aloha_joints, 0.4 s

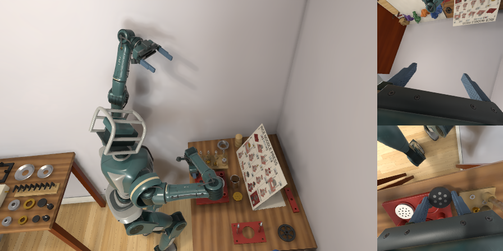R joints 93 35 -106 120 -95 76 -65, 363 -103 845, 1 1 -100, 51 86 1, 54. L joints 165 -13 128 25 113 106 155, 346 19 1596, 33 -86 -39, 91 40 -10, 110. Torso joints 342. Base. Camera -5 -880 2212, 30 61 -73, 84 -53 -10
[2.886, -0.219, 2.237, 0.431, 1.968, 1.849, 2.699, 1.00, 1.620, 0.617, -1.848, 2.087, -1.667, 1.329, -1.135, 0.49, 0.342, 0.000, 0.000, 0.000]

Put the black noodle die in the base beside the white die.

[2.885, -0.219, 2.236, 0.430, 1.968, 1.850, 2.699, 1.00, 1.615, 0.786, -1.876, 2.104, -1.691, 1.318, -1.283, 0.40, 0.342, 0.000, 0.000, 0.000]
